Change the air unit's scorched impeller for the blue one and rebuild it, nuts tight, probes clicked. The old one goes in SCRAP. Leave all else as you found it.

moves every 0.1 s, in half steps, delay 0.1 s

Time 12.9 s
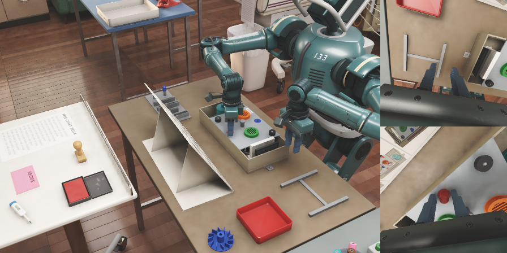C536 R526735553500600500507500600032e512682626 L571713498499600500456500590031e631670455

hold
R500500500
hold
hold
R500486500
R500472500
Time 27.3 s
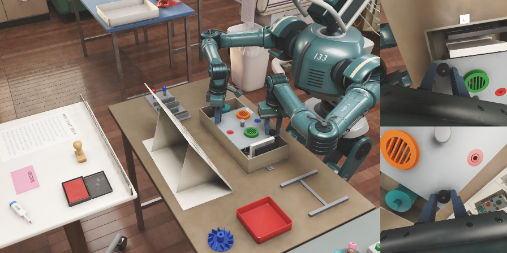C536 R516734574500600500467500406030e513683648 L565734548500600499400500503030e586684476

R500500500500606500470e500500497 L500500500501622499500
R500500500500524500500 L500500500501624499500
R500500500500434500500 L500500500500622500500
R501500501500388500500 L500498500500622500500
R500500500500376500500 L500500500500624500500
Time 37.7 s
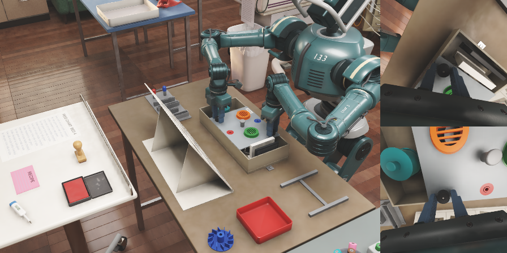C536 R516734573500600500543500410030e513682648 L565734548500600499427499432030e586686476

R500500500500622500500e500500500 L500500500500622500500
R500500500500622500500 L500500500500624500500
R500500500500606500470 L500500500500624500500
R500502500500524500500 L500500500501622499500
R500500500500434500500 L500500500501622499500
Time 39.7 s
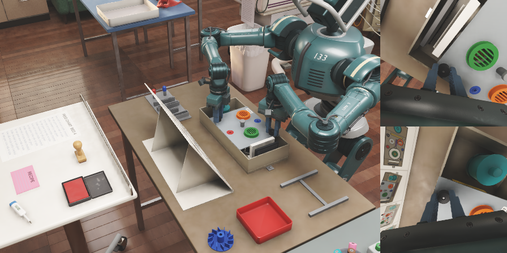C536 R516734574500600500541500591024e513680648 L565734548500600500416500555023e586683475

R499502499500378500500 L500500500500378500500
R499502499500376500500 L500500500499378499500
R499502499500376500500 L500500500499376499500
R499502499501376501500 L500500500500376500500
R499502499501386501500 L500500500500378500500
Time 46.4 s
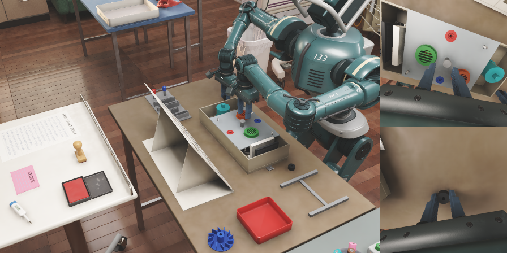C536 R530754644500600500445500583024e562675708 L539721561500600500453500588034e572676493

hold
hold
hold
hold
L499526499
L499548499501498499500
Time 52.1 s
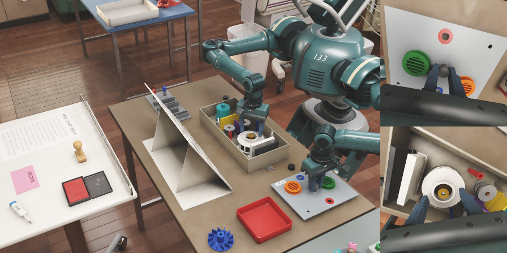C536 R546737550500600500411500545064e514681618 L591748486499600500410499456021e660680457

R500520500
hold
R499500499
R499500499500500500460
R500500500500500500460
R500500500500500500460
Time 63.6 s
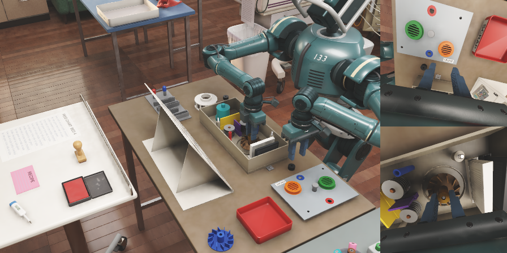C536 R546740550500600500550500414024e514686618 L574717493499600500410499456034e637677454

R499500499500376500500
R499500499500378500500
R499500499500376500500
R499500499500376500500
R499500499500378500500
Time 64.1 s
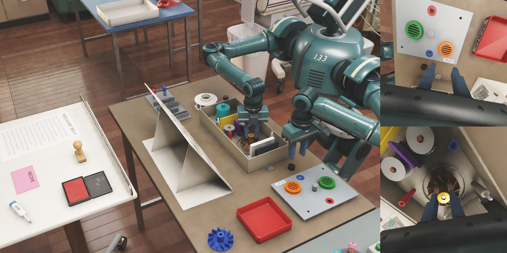C536 R546740550500600500600500508024e514684618 L574717493499600500410499456034e637677454

R499500499501378501500
R499500499501376501500
R500500500500378500500
R500500500500376500500
R500500500500376500500
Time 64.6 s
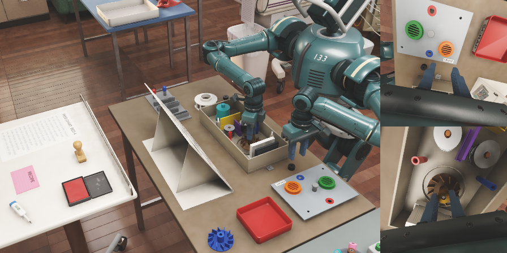C536 R546740550500600500536500593024e514682618 L574717493499600500410499456034e637677454

R500500500500376500500
R500500500500378500500
R500502500500376500500
R500502500501378501500
R500502500501376501500
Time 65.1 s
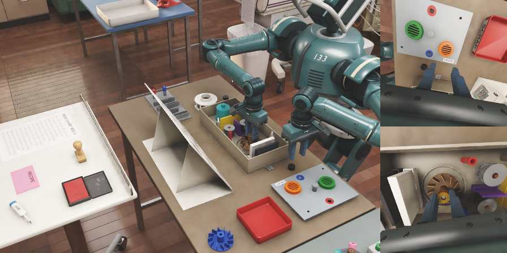C536 R546740550500600499432501573024e514680618 L574717493499600500410499456034e637677454

R500502500501392501510
R500502500501476501506
R500502500500566500500
R500500500500614500500e500500500
R500500500500622500500
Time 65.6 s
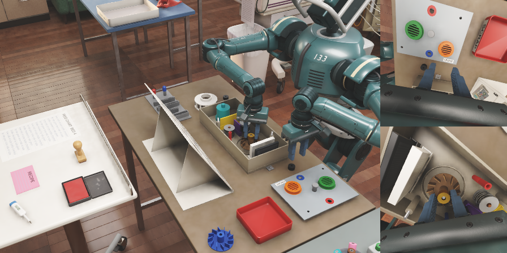C536 R546740550500600500407500538030e514680618 L574717493499600500410500456034e637678454

R499500499500624500500
R500500500500622500500
R500500500500622500500
R500500500499622501500
R500500500499624501500
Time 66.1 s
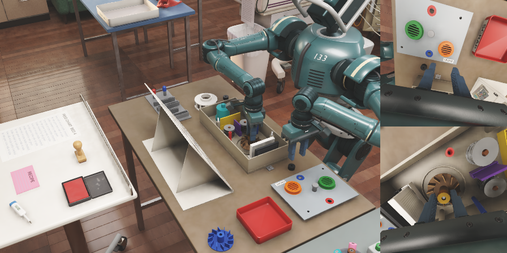C536 R546740550500600500493500600030e514681617 L574717493499600500410499456034e637677454

R500500500500622500500
R500500500499624499500
R500500500499624499500e501504499
R500500500500622500500
R500498500500622500500
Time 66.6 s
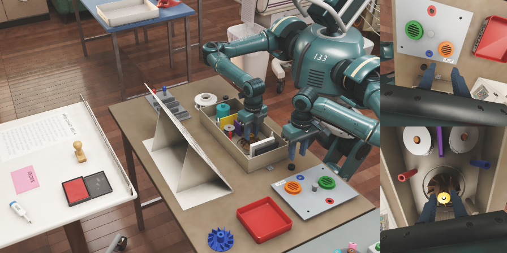C536 R546740550500600500587500549030e514683618 L574717493499600500410499456034e637677454

R500500500500624500500
R500500500499624501500
R500500500499622501500
R500500500500622500500
R500500500500622500500
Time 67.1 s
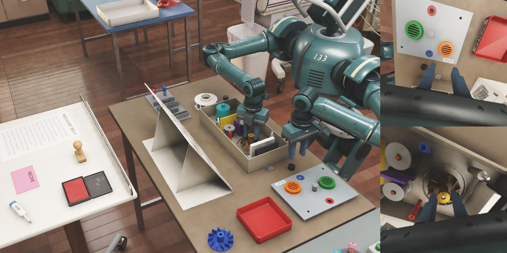C536 R546740550500600500582500442030e514685618 L574717493499600500410499456034e637677454

R500500500500624500500
R500500500500624500500
R500500500500624500500e501506499
R500500500500624500500
R500500500500606500470
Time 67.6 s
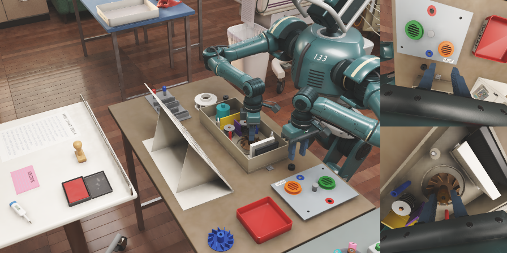C536 R546740550500600500484500401030e515688618 L574717493499600500410499456034e637677454

R500500500500522500500
R501500499500434500500
R501500499500386500500
R500500500500376500500
R500500500500378500500
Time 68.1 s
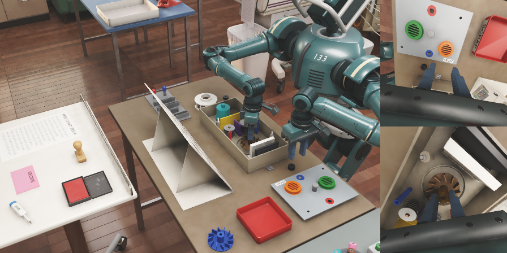C536 R546740550500600501486501401024e515688618 L574717493499600500410499456034e637677454

R500500500500378500500
R500502500500378500500
R500502500500376500500
R500502500500376500500
R500502500500376500500
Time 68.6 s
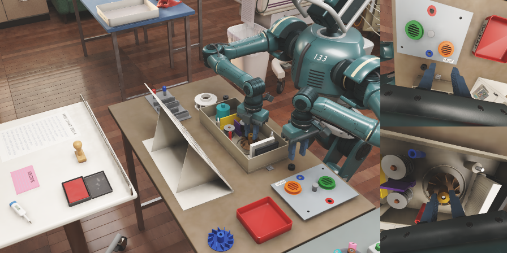C536 R546740550500600500583500444024e514685618 L574717493499600500410499456034e637677454

R500502500501378501500
R500502500501378501500
R500502500501376501500
R500502500501376501500
R500502500501378501500
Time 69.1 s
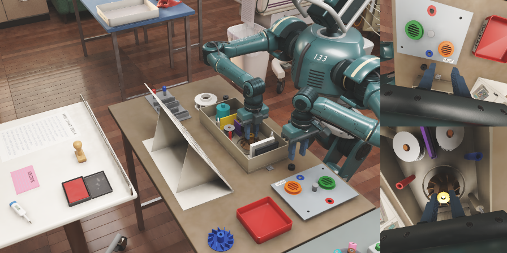C536 R546740550500600500586500551024e514683618 L574717493499600500410499456034e637677454

R500502500500378500500
R499502499500376500500
R499502499500376500500
R499502499501376501500
R499502499501378501500
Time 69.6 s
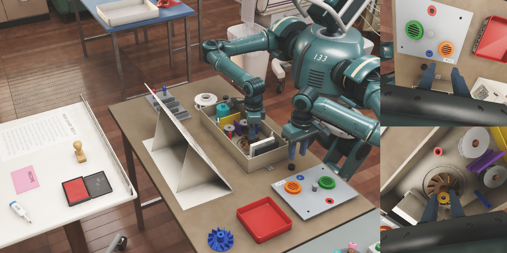C536 R546740550500600499492501600024e514681618 L574717493499600500410499456034e637677454

R499502499501378501500
R499502499500376500500
R499502499501376501500
R499502499501394501510
R499502499500478500506
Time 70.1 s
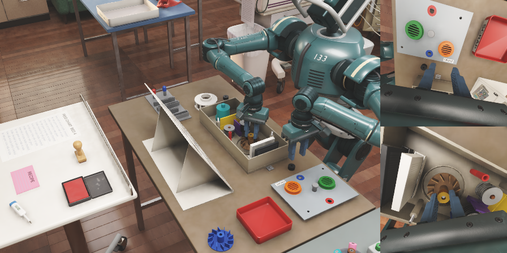C536 R546740550500600499407500536024e514679618 L574717493499600500410499456034e637677454

R500502500500566500500
R500500500500612500500e500500500
R500500500500622500500
R500500500500624500500
R500500500500624500500
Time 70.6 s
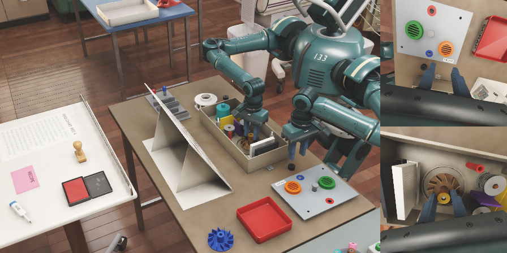C536 R546740550500600500433500574030e514679618 L574717493499600500410499456034e637677454

R500500500500622500500
R500500500500614500500
R500500500500574500500
hold
hold
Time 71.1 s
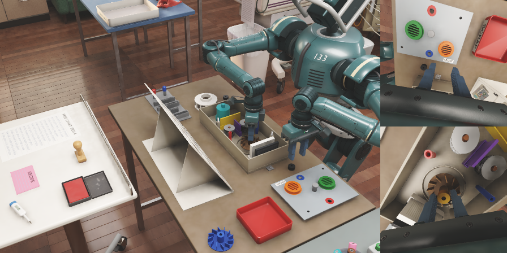C536 R546740550500600500524500597030e514681618 L574717493499600500410499456034e637677454

hold
R500500500500550500500
R500500500499600501500
R500500500499622501500e500504500
R500500500500622500500
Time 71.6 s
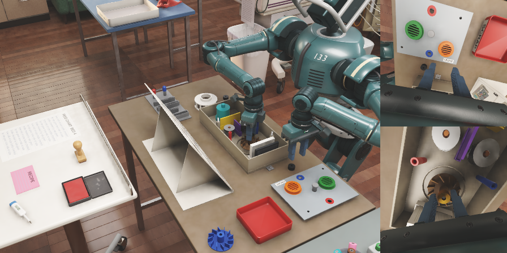C536 R546740550500600500558500581030e514682618 L574717493499600500410499456034e637677454

R500500500499622499500
R500500500499622499500
R500500500500622500500
R500500500500622500500
R500500500500622500500
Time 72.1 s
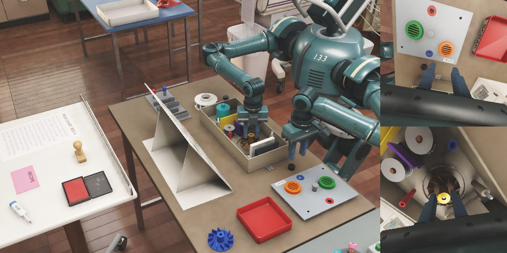C536 R546740550500600500599500484030e514684618 L574717493499600500410499456034e637677454

R500500500500624500500
R500500500500624500500e501504499
R500500500500622500500
R500500500500622500500
R500502500500606500470
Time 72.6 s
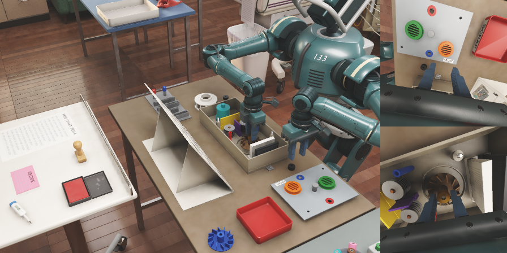C536 R546740550500600500528500404030e514686618 L574717493499600500410499456034e637677454

R500500500500524500500
R500500500500434500500
R500500500500386500500
R500500500500376500500
R500500500500376500500
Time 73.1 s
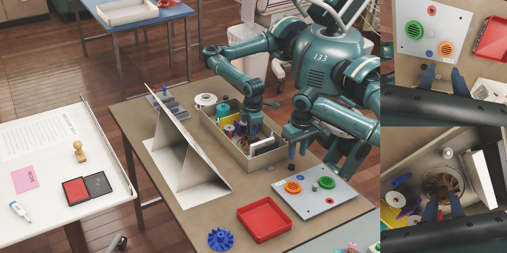C536 R546740550500600500530500405023e514687618 L574717493499600500410499456034e637677454

R500500500500378500500
R500500500501378501500
R500500500501376501500
R500500500500376500500
R500500500500376500500
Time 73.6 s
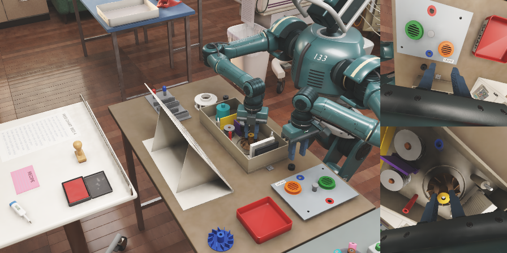C536 R546740550500600500599500486023e514684618 L574717493499600500410499456034e637677454

R500500500500376500500
R500500500500378500500
R500500500500378500500
R500500500500378500500
R499500499501378501500
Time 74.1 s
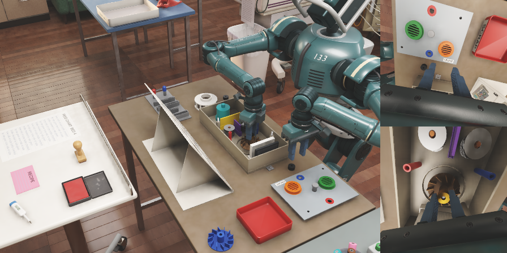C536 R546740550500600500556500583023e514682618 L574717493499600500410499456034e637677454

R499500499501378501500
R499500499500376500500
R499500499500376500500
R499500499500378500500
R499500499500378500500
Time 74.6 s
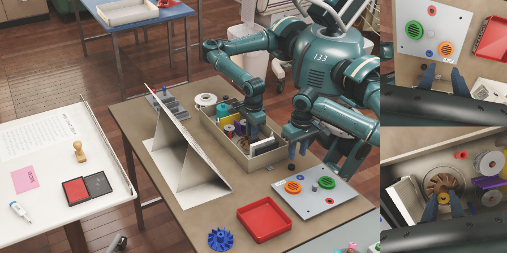C536 R546740550500600500449500586023e514680618 L574717493499600500410499456034e637677454

R499502499500378500500
R499502499500394500510
R499502499500476500506
R500500500500566500500
R500500500500614500500e501496496
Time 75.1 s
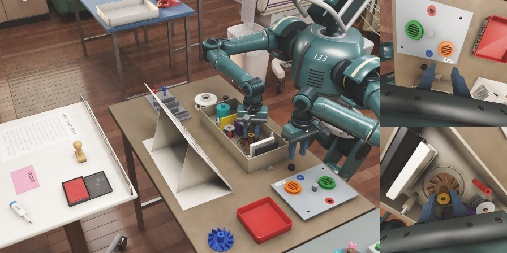C536 R546740550501600500402501520029e514679618 L574717493499600500410499456034e637677454

R500500500500622500500
R500500500500624500500
R500498500500624500500
R500500500500622500500
R500500500500622500500
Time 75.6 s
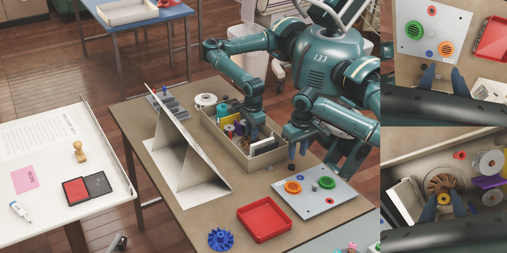C536 R546740550500600500472500596029e514680618 L574717493499600500410499456034e637678454

R500500500499622501500
R500500500499624501500
R501500499499624499500
R500500500499622499500
R499500501500622500500
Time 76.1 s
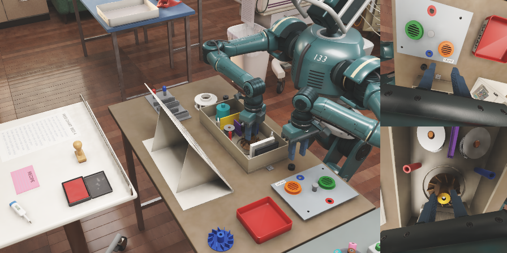C536 R546740550500600500575500567029e514682617 L574717493499600500410499456034e637678454

R500500500500622500500
R501500499500622500500
R500500500500624500500
R500500500500624500500
R500500500500624500500
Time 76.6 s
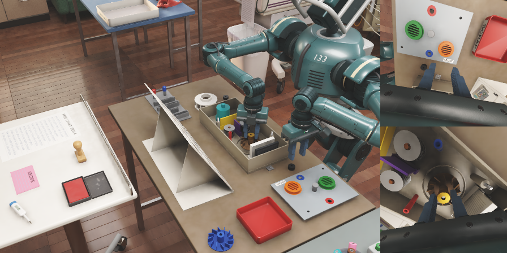C536 R546740550500600500593500463029e514684618 L574717493499600500410499456034e637678454

R500500500500622500500
R500500500500622500500
R500502500500622500500
R500500500500606500470
R500500500500524500500
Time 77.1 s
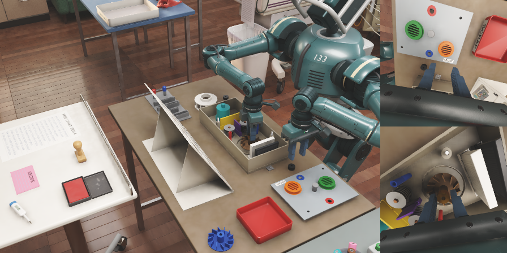C536 R546740550501600500506500400029e514687618 L574717493499600500410499456034e637678454

R500500500500432500500
R501500499500386500500
R500500500500378500500
R500500500500376500500
R500500500500376500500
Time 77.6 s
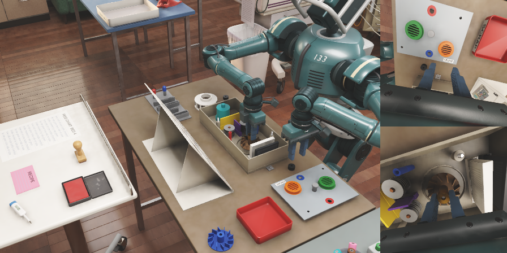C536 R546740550500600500550500414023e514686618 L574717493499600500410499456034e637678454

R500500500500378500500
R500500500500378500500
R500500500500376500500
R500500500500376500500e500484497
R499500501500378500500
